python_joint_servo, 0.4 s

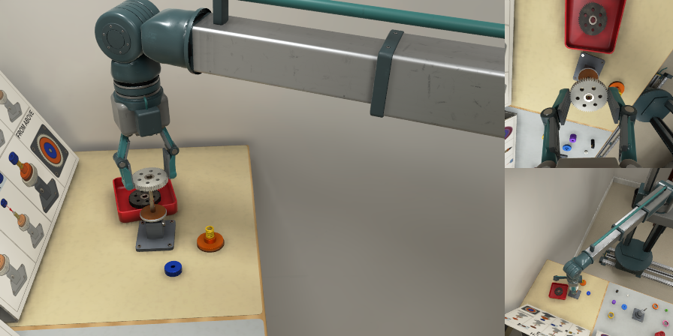R joints 24 92 211 211 0 -92 -136, 855 -359 123, 0 -1 -100, -92 -38 0, 54. Torso joints 649. Camera 733 430 634, -4 -84 -54, -100 5 -1
arm.servo_j([0.419, 1.606, 0.211, 0.211, -0.006, -1.607, -2.381])
arm.gripper.move(0.054)
torso.move(0.649)

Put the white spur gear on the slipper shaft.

arm.servo_j([0.418, 1.596, 0.211, 0.211, -0.004, -1.596, -2.383])
arm.gripper.move(0.044)
